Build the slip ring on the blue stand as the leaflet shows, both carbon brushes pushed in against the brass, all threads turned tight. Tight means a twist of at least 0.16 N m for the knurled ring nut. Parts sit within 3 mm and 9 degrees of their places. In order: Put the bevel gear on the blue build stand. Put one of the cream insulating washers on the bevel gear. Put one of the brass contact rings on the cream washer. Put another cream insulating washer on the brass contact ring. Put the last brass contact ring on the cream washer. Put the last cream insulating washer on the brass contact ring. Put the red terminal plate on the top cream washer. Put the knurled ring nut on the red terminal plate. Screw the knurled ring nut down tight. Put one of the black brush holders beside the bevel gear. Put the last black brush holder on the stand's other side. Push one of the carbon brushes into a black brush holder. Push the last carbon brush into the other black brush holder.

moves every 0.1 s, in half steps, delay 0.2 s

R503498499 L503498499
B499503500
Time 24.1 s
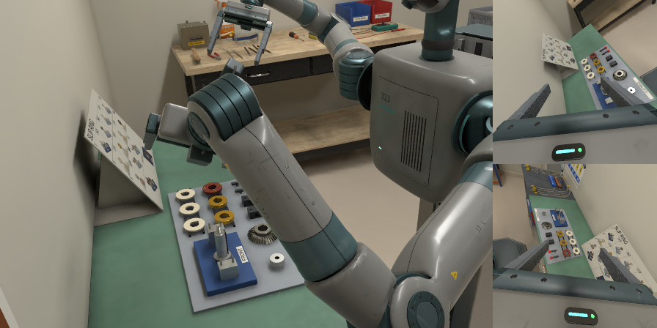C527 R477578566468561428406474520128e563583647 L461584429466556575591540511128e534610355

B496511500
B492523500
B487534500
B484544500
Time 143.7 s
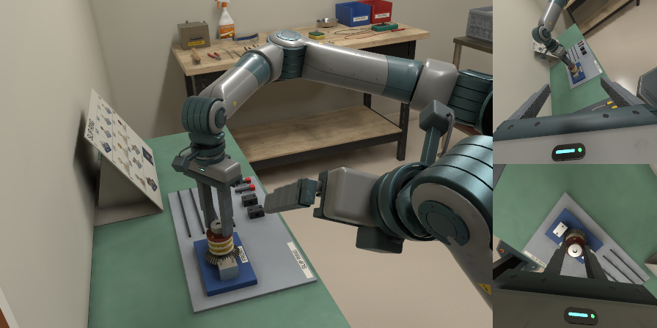C527 R467643451500600500418500558042e514567523 L511584375466556575591540511128e584610301

R503498499500358500500e495514496
R503498499502358501500
R503496499502358501500
R504498500502358501500
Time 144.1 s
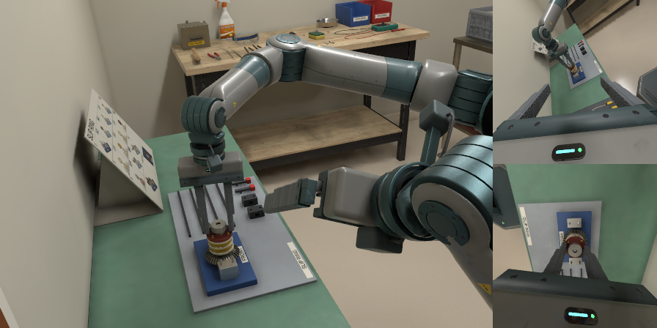C527 R467643451500600500402500481042e514570523 L511584375466556575591540511128e584610301

R504498502500358500500e495512496
R502498501500358500500
R502498501500360500500
R503498499502360501500
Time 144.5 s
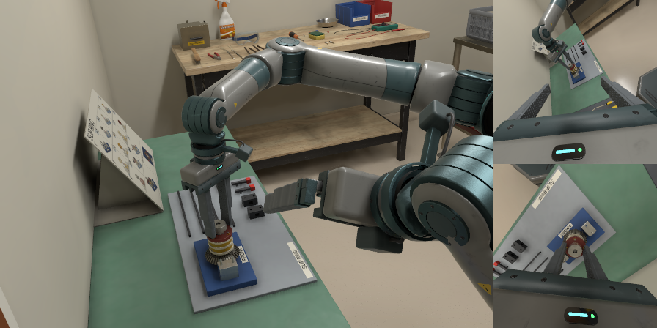C527 R467643451499600500446500416042e513571523 L511584375466556575591540511128e584610301

R503498499502358501500e495510491
R503498499502362501500
R503496499500384500500
R503496499500412500500
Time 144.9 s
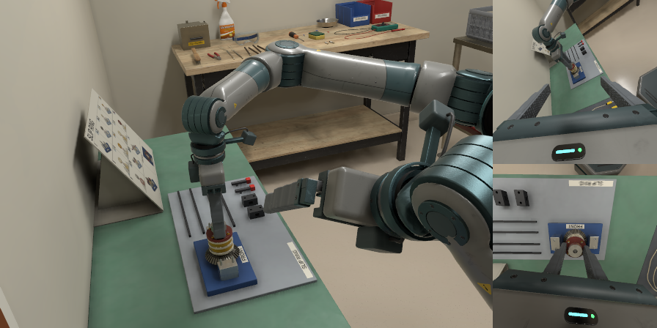C527 R467643451499600500523500403042e513573524 L511584375466556575591540511128e584610301

R502498501500448500500
R502498501502474501500
hold
R503498499500498500493
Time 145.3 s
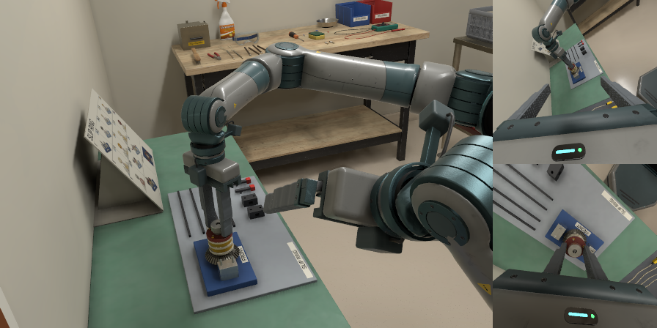C527 R467643451500600500573500432042e513574524 L511584375466556575591540511128e584610301

hold
hold
hold
R503498499500500500489
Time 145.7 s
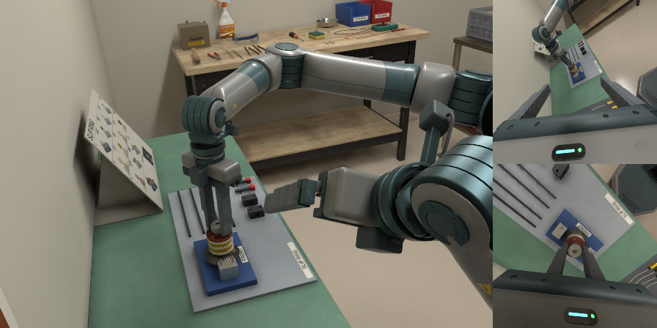C527 R467643451500600500575500433035e513574524 L511584375466556575591540511128e584610301

hold
R502498501500506500500
R502498501500542500500
R502498501500582500500e499490493
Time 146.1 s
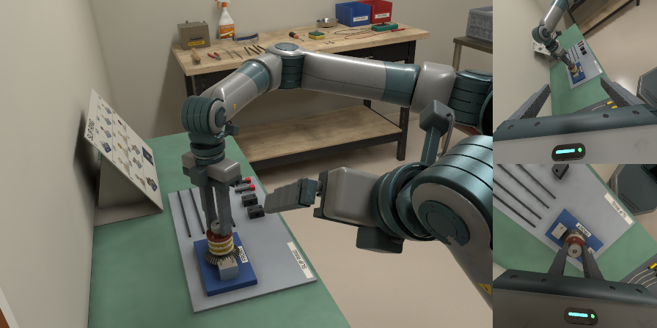C527 R467643451500600500575500433032e513574524 L511584375466556575591540511128e584610301

R502498501500614500500
R502498501500626500500
R502498501500630500500
R502498501500632500500
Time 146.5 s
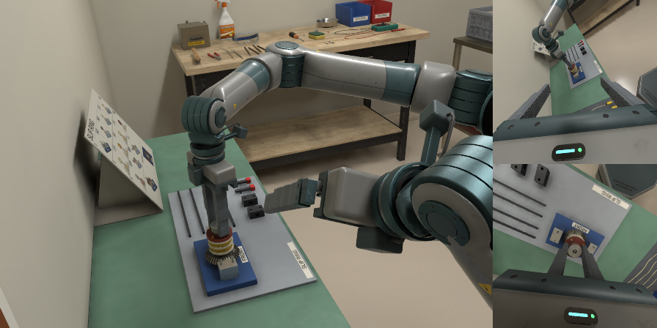C527 R467643451500600500538500408033e513573524 L511584375466556575591540511128e584610301

R502498501500632500500e498492490
R502498501500632500500
R502498501500632500500
R502498501500632500500e501488494
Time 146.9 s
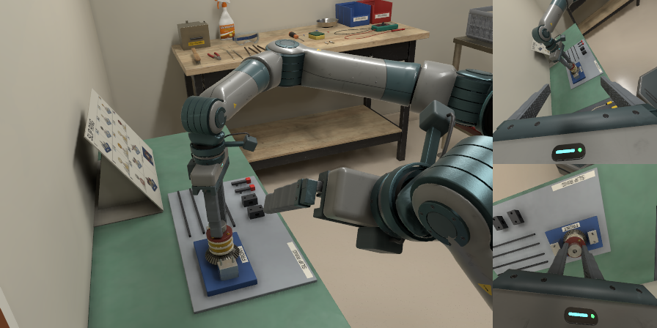C527 R467643451500600500474500403032e513572523 L511584375466556575591540511128e584610301

R502498501499632502500
R502498501499632502500
R502498501500632500500
R504498502499632502500e501488494
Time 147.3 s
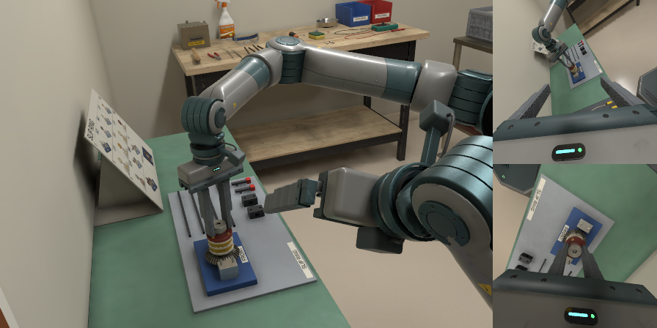C527 R467643451500600500415500447032e513570523 L511584375466556575591540511128e584610301

R504498502499632502500
R504498502499628502500
R504498502500610500500
R504498502500586500500
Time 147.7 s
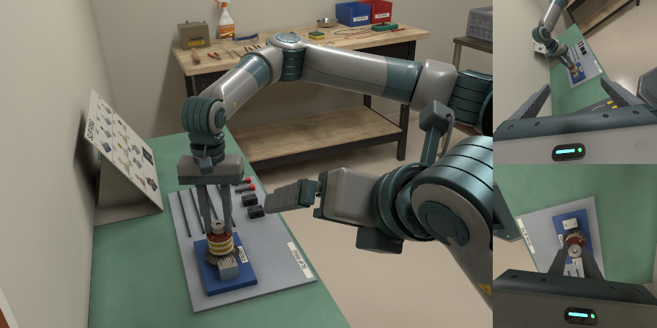C527 R467643451500600500404500529032e514568523 L511584375466556575591540511128e584610301

R504498502500552500500
hold
hold
R504498502500502500500
